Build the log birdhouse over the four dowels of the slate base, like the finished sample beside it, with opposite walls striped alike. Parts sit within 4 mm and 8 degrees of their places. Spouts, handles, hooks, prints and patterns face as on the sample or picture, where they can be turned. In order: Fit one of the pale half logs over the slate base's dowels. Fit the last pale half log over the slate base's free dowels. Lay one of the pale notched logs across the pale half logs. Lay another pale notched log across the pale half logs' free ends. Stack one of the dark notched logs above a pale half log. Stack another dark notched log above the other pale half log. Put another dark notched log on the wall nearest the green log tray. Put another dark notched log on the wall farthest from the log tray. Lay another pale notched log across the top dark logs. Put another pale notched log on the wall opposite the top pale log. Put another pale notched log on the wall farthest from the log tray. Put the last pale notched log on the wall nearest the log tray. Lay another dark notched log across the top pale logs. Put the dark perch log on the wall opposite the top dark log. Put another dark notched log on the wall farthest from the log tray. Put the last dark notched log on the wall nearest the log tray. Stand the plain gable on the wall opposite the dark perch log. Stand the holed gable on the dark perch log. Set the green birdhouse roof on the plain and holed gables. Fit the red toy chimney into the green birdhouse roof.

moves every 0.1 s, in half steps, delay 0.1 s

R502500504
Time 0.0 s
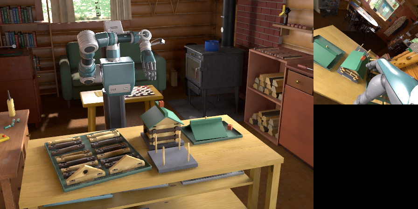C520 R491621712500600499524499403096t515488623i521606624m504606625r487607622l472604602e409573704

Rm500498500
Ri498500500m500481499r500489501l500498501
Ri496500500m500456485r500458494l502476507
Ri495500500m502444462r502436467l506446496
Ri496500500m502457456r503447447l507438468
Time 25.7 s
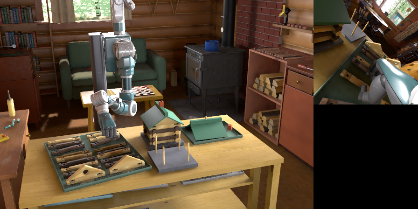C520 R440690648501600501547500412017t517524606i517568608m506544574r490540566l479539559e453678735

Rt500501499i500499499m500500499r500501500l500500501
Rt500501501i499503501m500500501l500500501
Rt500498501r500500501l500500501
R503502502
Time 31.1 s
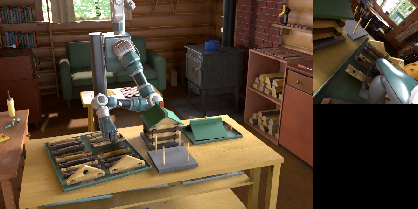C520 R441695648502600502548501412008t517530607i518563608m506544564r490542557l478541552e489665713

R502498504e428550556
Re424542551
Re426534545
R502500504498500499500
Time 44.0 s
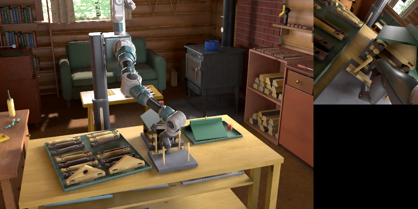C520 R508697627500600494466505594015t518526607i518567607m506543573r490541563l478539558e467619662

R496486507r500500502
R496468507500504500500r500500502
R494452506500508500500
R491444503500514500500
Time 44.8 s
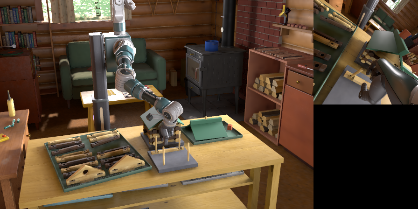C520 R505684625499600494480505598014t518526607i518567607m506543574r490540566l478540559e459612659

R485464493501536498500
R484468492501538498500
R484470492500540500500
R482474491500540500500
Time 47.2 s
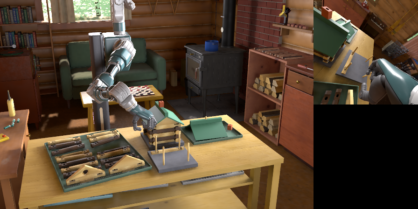C520 R483660605500600501600500506014t518526607i518567607m506543574r490540566l478540559e424630671

R484486487498538499500
R484486487498538499500
R484486487500540500500
R484486487500540500500e503514507
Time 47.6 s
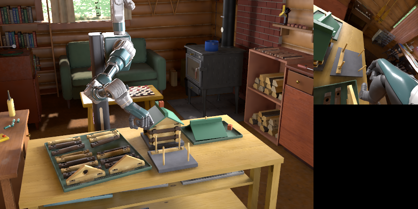C520 R480657602501600501597500478014t518526607i518567607m506543574r490540566l478540559e420632674

R486486489498536499500e511520505
R488490490498534499500
R490492493500526500500
hold
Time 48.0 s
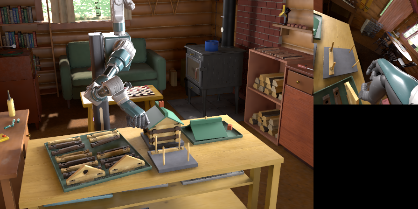C520 R476655599501600501588499452014t518526607i518567607m506543574r490540566l478540559e419635677

R499498502500504500500
hold
hold
hold
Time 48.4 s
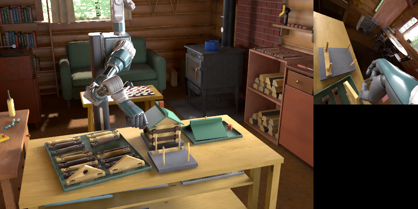C520 R475654598502600501585499447014t518526607i518567607m506543574r490540566l478540559e419635677

B501501496
B504504487
B508508472
B512513457
B516516444
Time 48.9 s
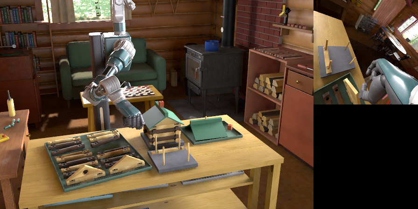C520 R470654598502600501583499444014t518526607i518567607m506543574r490540566l478540559e416635679

B519519434
B521520428
B523522423
B523522423
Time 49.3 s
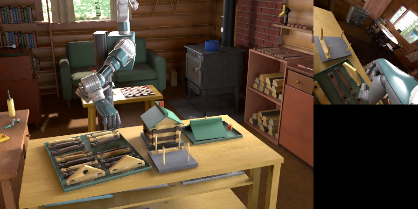C520 R439655603502600501569500428014t518526607i518567607m506543574r490540566l478540559e400636697

B521521426
B519518433
B517516442
R506502499 B514513453
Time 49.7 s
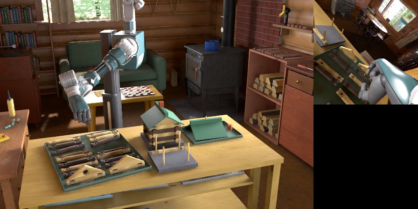C520 R412654615502600500555499416014t518526607i518567607m506543574r490540566l478540559e393636711

B509510466
B505505480
hold
hold
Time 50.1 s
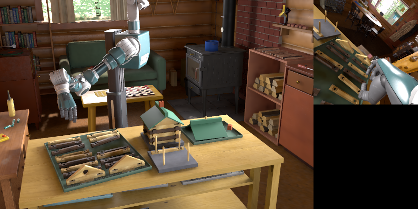C520 R398654623502600500545499411014t518526607i518567607m506543574r490540566l478540559e389636720

hold
hold
hold
hold
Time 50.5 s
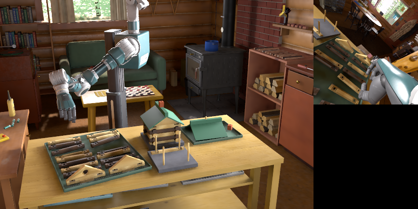C520 R398654622502600500545499411014t518526607i518567607m506543574r490540566l478540559e389636720

hold
hold
R503504502
R504514505e506508483
R504528505e506524483
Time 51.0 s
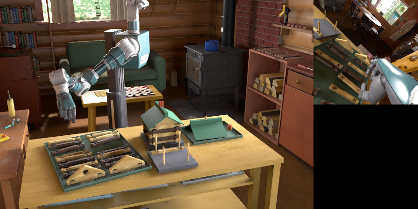C520 R398654623502600500545499411014t518526607i518567607m506543574r490540566l478540559e389636720

R503544502e506536483
R503554499e508540484
R503550502e507540485
R503546502e505538484
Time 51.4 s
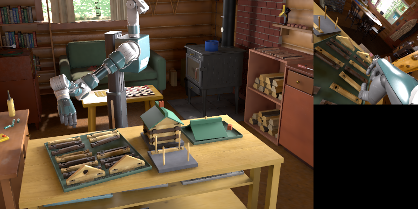C520 R398663623502600500545499411014t518526607i518567607m506543574r490540566l478540559e389643721

R503542502e506538483
R503542502e506538483
R503542502e506538483
R503542502e505538484
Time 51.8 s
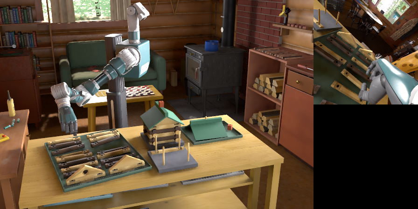C520 R398672623502600500545499411014t518526607i518567607m506543574r490540566l478540559e389653721

R503538502e506536483
R503528502e505532482
hold
hold
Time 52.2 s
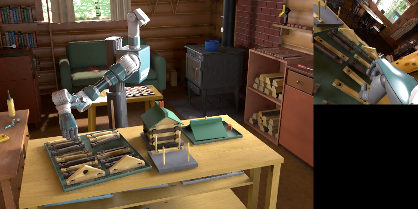C520 R398680623502600500545499411014t518526607i518567607m506543574r490540566l478540559e389662720

hold
hold
hold
R501506503489500495500t499497500i499503501
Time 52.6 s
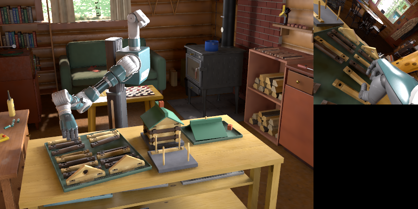C520 R398680623502600500545499411014t518526607i518567607m506543574r490540566l478540559e389662720

R498512503478500490500t499492500i499509500
R494516506470500488500t498486505i498514505
R493518503470500488500t497484512i498517513
R496524502476500489500t498485516i498515517
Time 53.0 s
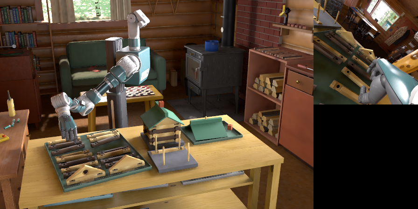C520 R397682623509598484545482412029t516516609i516578610m506543574r490540566l478540559e391668725

R499526502484500492500t502489513
R501520503491500496500i500504505
Rt501499502
Rt499499500
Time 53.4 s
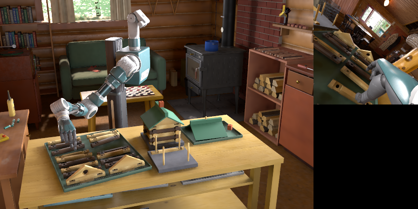C520 R396686622513596474543471415050t517503625i515591625m506543574r490540566l478540559e395675730

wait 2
Rt499500500
hold
R503502499
hold
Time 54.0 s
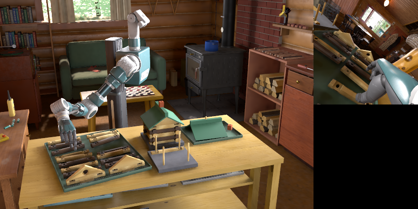C520 R396686622513596474543471415050t515502624i515592625m506543574r490540566l478540559e395675730

hold
hold
R502514501499502497500
R499526502499502494500
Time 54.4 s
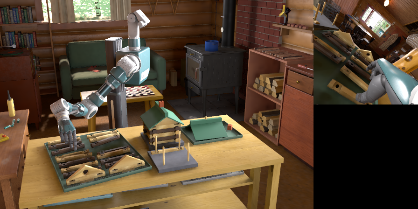C520 R396687622513596474543471415050t515503625i515592625m506543574r490540566l478540559e395675730

R495526508
R494514517
R491506525
R488502530
